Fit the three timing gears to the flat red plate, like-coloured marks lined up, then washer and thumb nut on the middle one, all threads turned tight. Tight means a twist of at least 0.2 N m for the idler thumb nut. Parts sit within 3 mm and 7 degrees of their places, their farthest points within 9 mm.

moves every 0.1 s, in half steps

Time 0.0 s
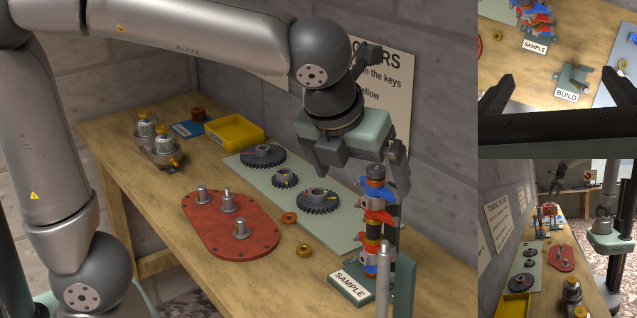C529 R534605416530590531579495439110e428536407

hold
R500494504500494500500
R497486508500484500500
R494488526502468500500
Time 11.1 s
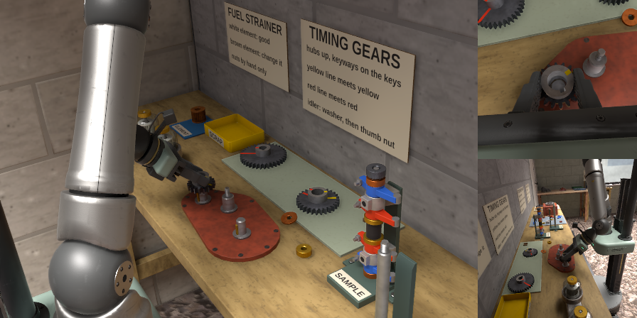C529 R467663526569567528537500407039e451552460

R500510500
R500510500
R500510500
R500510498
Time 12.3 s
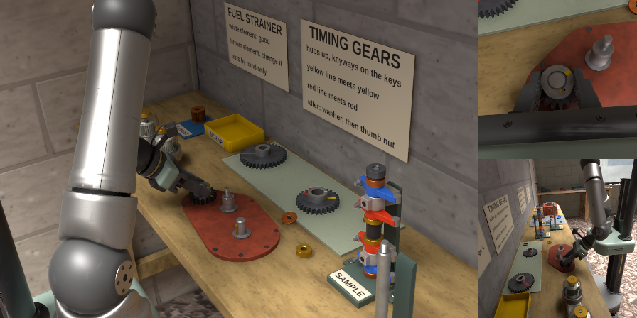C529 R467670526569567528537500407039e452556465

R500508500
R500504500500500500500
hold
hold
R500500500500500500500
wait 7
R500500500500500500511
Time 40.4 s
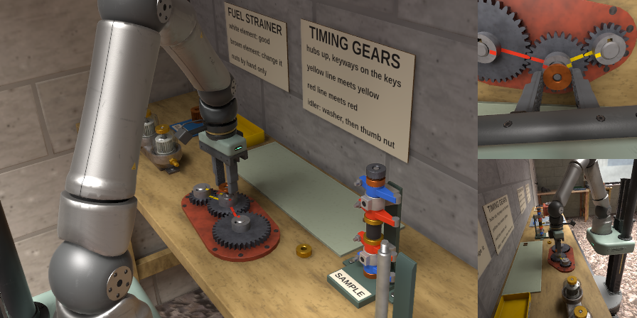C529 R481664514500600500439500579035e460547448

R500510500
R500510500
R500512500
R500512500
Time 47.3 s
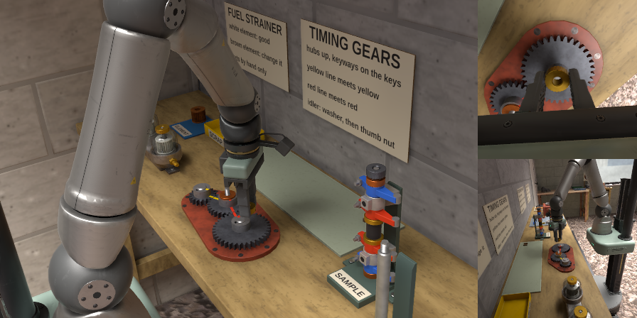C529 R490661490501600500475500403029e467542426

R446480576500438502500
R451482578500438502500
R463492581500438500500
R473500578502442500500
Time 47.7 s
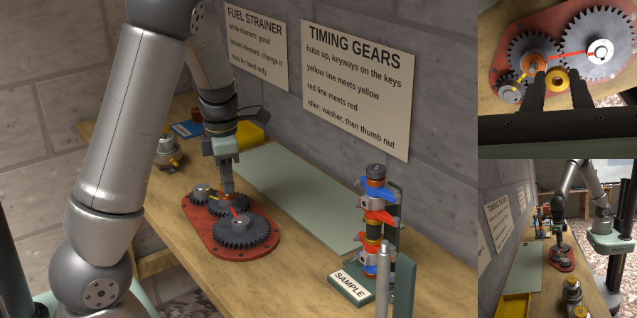C529 R481658508500600499522499403029e472546434

R489506559502458500500
R503510534500476500500
R505508514500488500500
hold
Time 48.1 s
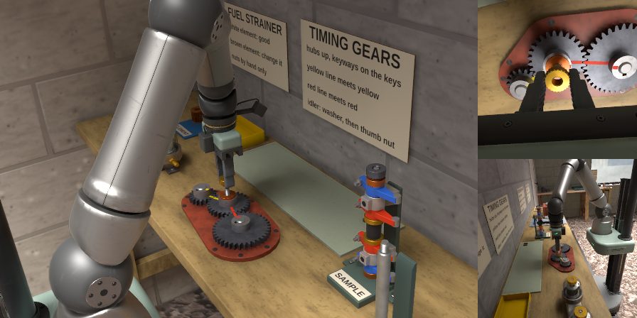C529 R481660514500600500539500408029e478550440

R500498500
hold
hold
R500504500
R502510500
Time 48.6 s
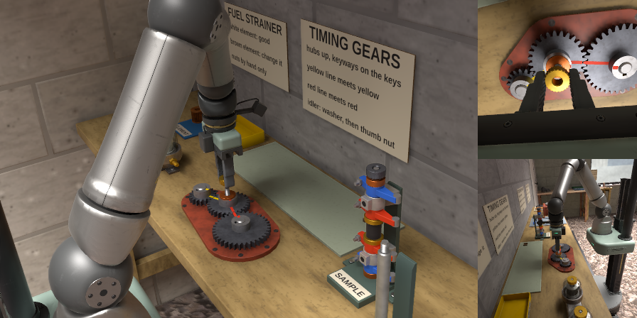C529 R481660515500600500539500408029e478550440

R502512500
R500512500
R500510500
R500510500
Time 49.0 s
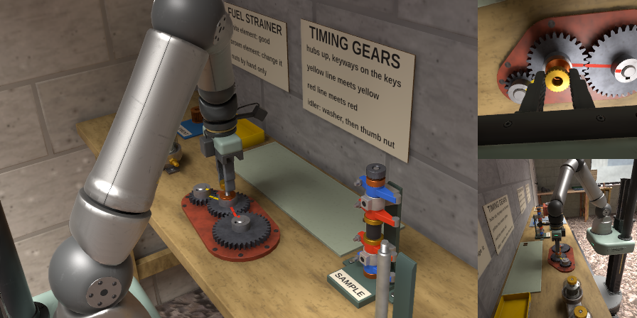C529 R481663515500600500539500408029e479551441

R500512500
R500512500
R500510500
R500508500
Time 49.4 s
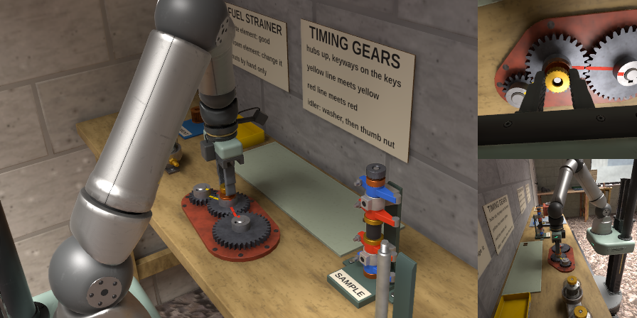C529 R481665514500600500539500408028e480552442

R500500500
hold
hold
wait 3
R500500500500528500500
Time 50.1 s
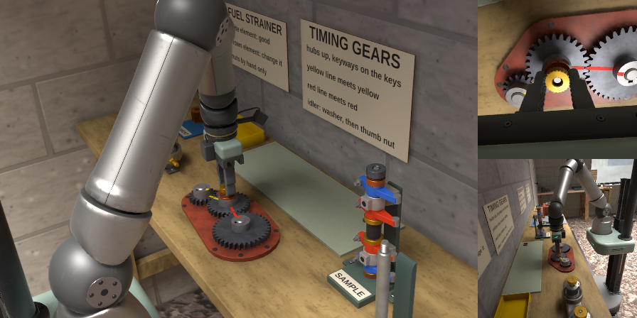C529 R481665514500600500539500408028e480552442

R500500500500558500500
R500500500500582500500
R500500502500598500500
R500500502500604500500
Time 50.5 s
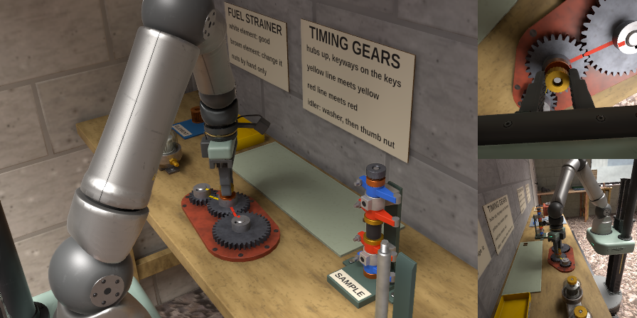C529 R481665514500600500481500402028e474550444

R500500502500606500500
R500500502500606500500
R500500502500606498500
R500500504500608498500
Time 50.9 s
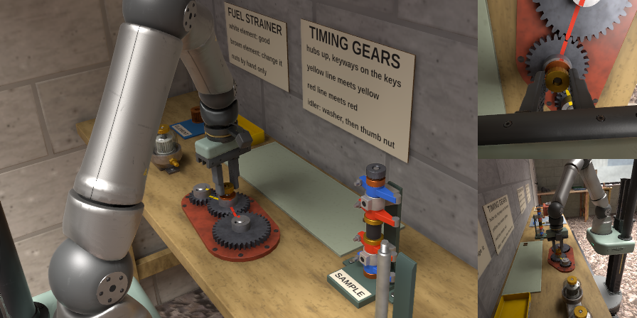C529 R481665514500600500416500446028e468548446

R502500504500608500500
R502500504502606500500
R502500504502606498500
R502500504500606498500
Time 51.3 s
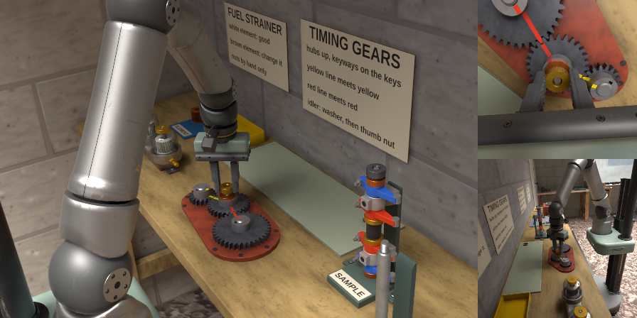C529 R480665514500600500403500525028e462547448

R504500504500608500500
R504500504502608498500
R504502504500606498500
R504502502500606498500
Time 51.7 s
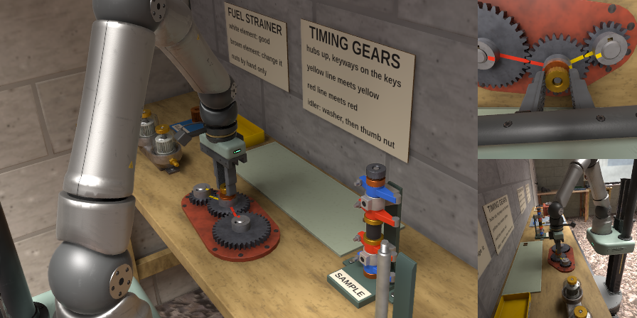C529 R480665514499600500452500588028e457547450

R504502502500606498500
R504502502500608498500
R504502502500608498500
R504502502500606498500
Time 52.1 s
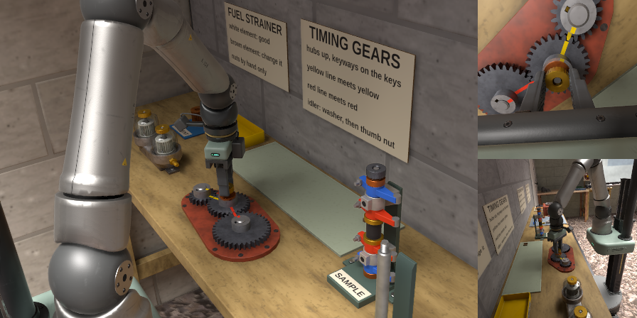C529 R480665514499600500531500595028e452547452

R504502500500606498500
R504502500500606498500
R504502500498608498500
R504502500498608500500
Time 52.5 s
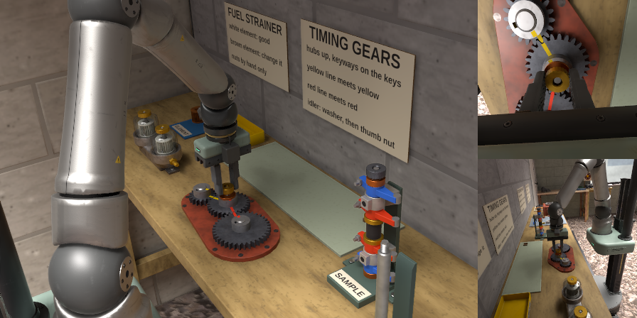C529 R480665515500600500591500542028e447548454

R504502500500604500500
R502502500500588498500
R502502500500568500510
R502502500500538500500
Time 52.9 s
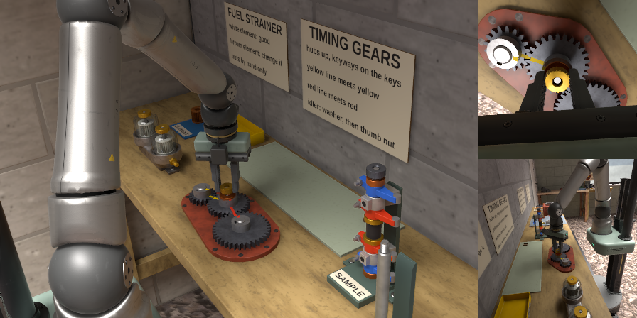C529 R481665515500600501597500477038e443548456

hold
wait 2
R500500500500500500500
hold
hold
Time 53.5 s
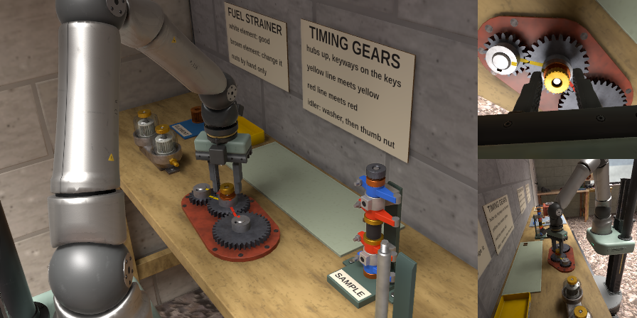C529 R481665515500600500596500472038e442548457

R500500500500474500500
R500500500500444500500
R500500500500420500500
R500500500500404500500
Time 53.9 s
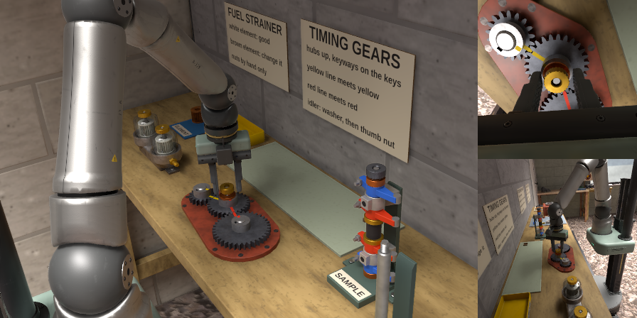C529 R481665515500600500598500518038e445548456

R500500500500398500500
R500500500500396500500
R500500500500396500500
R500500498500398500500
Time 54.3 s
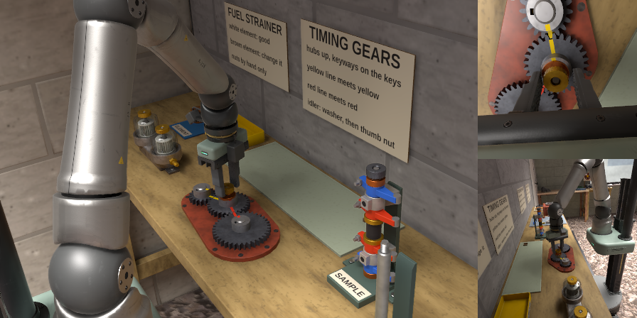C529 R481665515500600500564500577038e450547453

R500500498500398500500
R500500500500396500500
R500500500500396500500
R498500500500396500500
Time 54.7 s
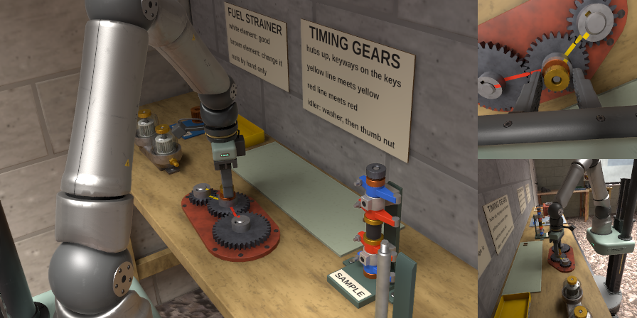C529 R481665515500600500490500599038e455547451

R498500500498396500500
R500500500498398500500
R500500500500396502500
R500500500500396502500
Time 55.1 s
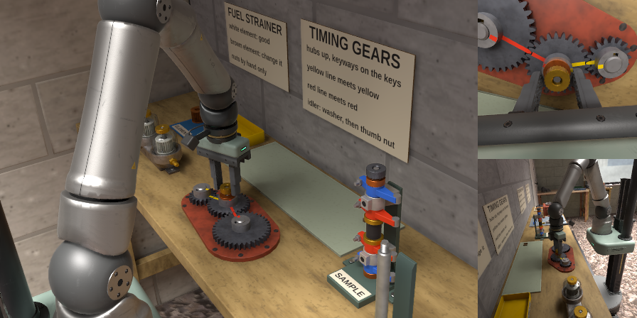C529 R481665514500600500416500554038e460547449

R500500500500396500500
R500502500500396500500
R500502500500398500500
R500500500500396500500
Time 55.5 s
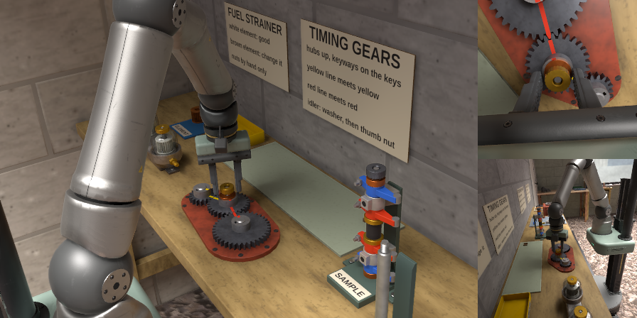C529 R481665515500600500402500478038e465548447

R500498500500396500500
R500500500500396500500
R500502500500396500500
R500500500500398500500
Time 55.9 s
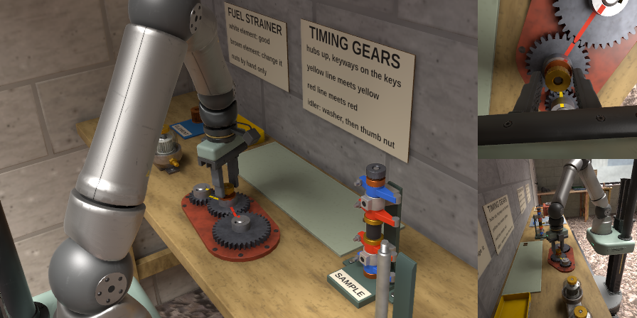C529 R481665515500600500448500415038e471549445

R500500500500398500500
R500500500500396500500
R500500500500396502500
R500500500500396502500
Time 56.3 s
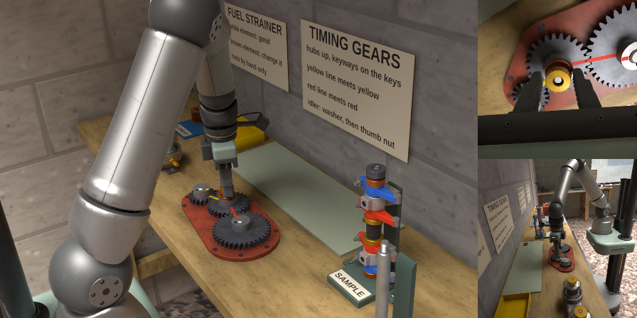C529 R481665515500600500524500403038e477551443

R500500500500396500500
R500500500500396500500
R500502498500396500500
R500500500500400500500
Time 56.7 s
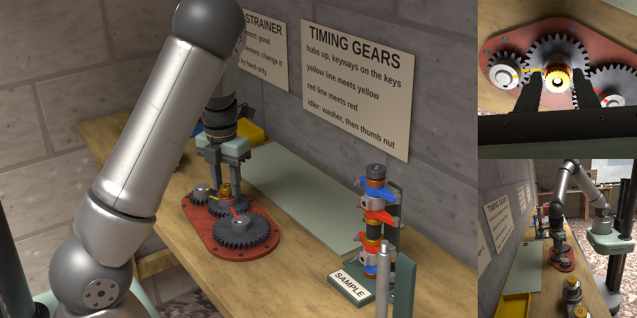C529 R481665514500600500586500449038e485555440

R498500500500414500500
R500500500500434500500
R500500500500464500500
hold
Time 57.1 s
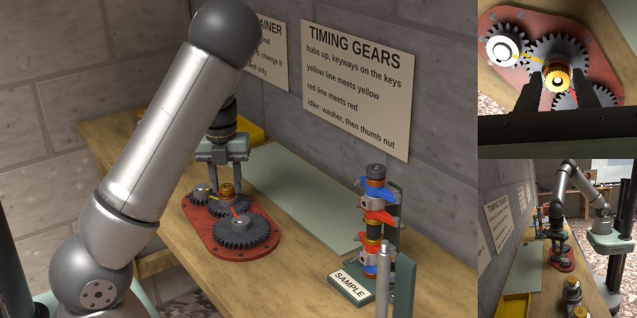C529 R480665514500600500599500487038e491558439

hold
R500500500500500500462
hold
hold
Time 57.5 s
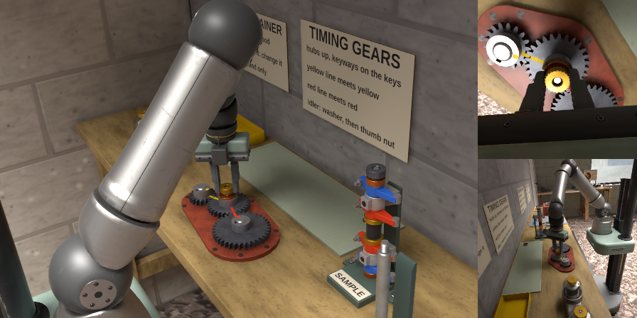C529 R481665514501600500599499488028e491558439

hold
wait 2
R500500500500528500500
R500502500500556500500
R500502500500578500500
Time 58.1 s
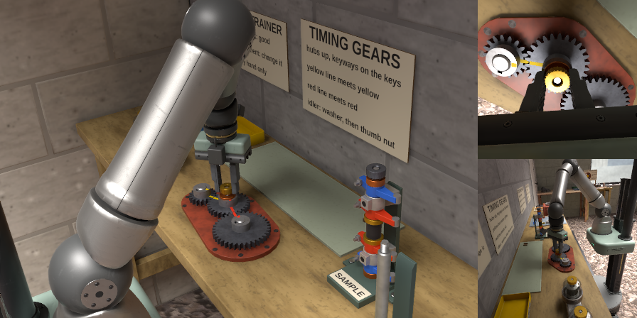C529 R481665514500600500592500460028e488557440

R498502500500596500500
R498502500500604500500
R498502500500604500500
R498502500500604500500
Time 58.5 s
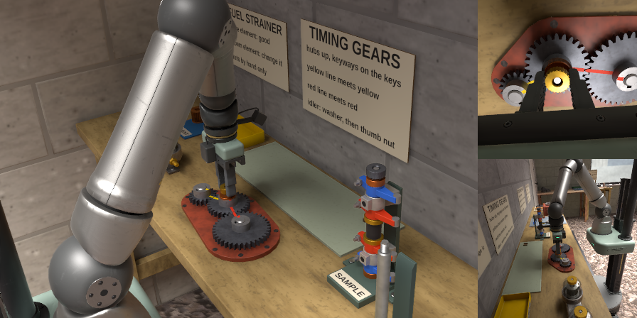C529 R481665514500600500537500407028e481553442

R498500500500602500500
R498500500500604500500
R498500500500604500500
R498500502500604500500
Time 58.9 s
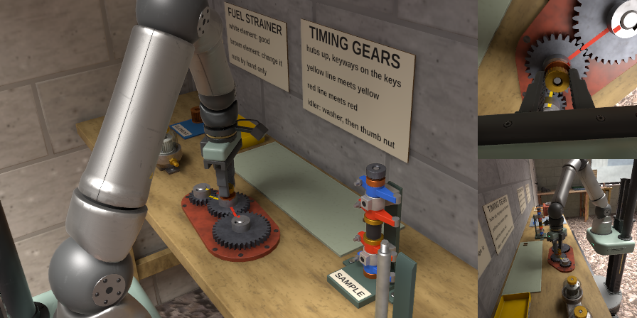C529 R481665514500600500459500409028e473550444

R498500502500598500500
R498500502500574500500
R500500502500548500500
R500500502500536500500
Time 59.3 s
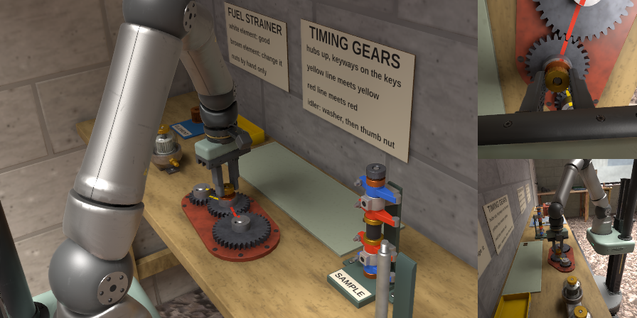C529 R481665514500600500420500440028e469549446

R500500502500534500500
R500500502500534500500
R500500502500534500500
R500500502500534500500
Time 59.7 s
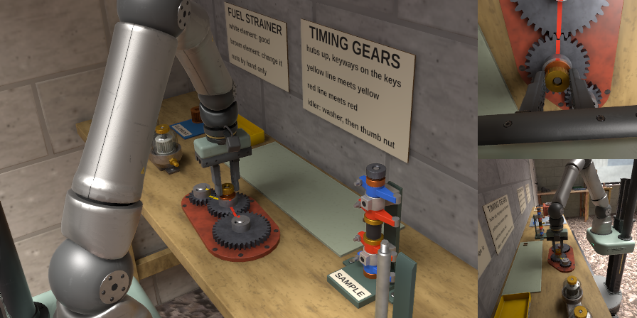C529 R481665514500600500407500464028e467548446

R500500502500532500500
R500500502500532500500
R500500502500534500500
R500500502500534500500
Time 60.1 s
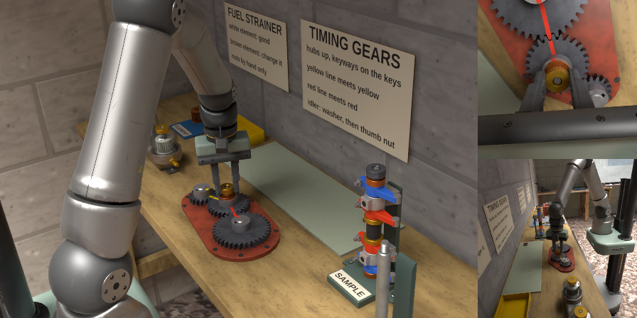C529 R481665514500600500401500489028e465548447

R500500502500538500500
R500500502500562500500
R500500502500584500500
R500500502500572500500
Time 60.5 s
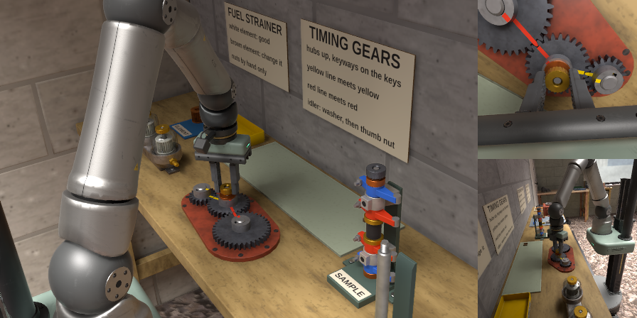C529 R481666514500600500408500538028e462548448

R500500502500548500500
R500500502500536500500
R500500502500534500500
R500500502500534500500
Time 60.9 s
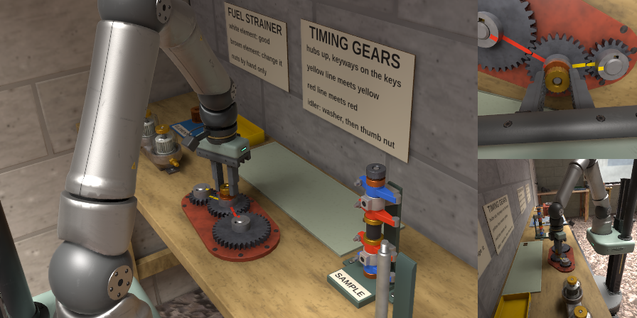C529 R480666514500600500423500563028e459547449

R500500502500538500500
R500500502500562500500
R500500502500590500500
R500500502500602500500
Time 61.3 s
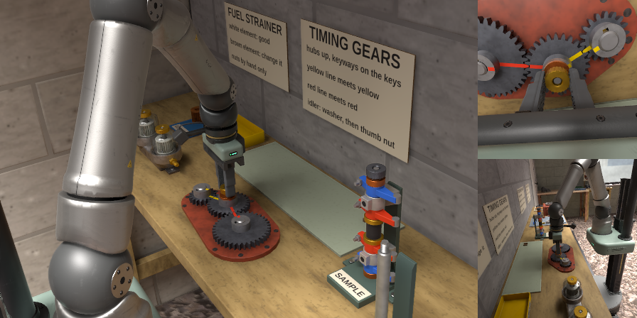C529 R480666514500600500458500591028e457547451

R500500502500604500500
R500500502500604500500
R500500502500604500500
R500500500500604500500
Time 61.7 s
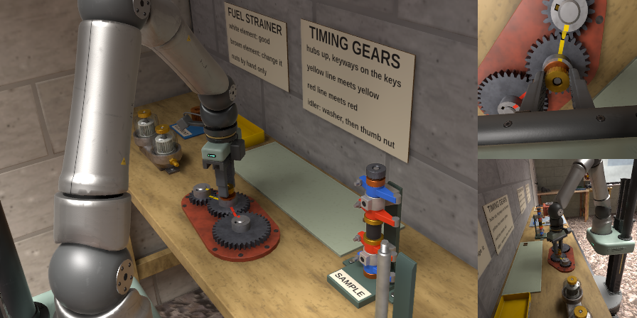C529 R480666514500600500544500590028e452547453

R500500500500602500500
R500500500500604500500
R500500500500604500500
R500500500500604500500
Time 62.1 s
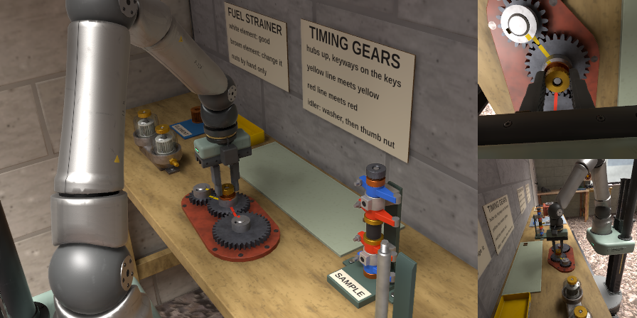C529 R481666514500600500595500531028e447548455

R500500500500600500500
R500500500500586500500
R500500500500566500510
R500500500500536500500
